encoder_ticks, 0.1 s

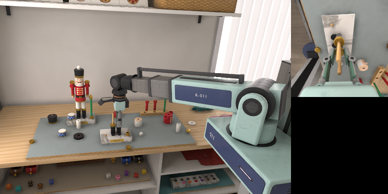R joints 51 81 86 81 0 -81 129, 442 -479 102, 0 0 -100, 0 -100 0, 27. Torso joints 698. Base. Camera 585 594 705, -23 -89 -38, -97 23 6
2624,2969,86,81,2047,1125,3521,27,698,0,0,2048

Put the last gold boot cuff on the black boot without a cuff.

2624,2969,86,81,2047,1125,3521,37,698,0,0,2048
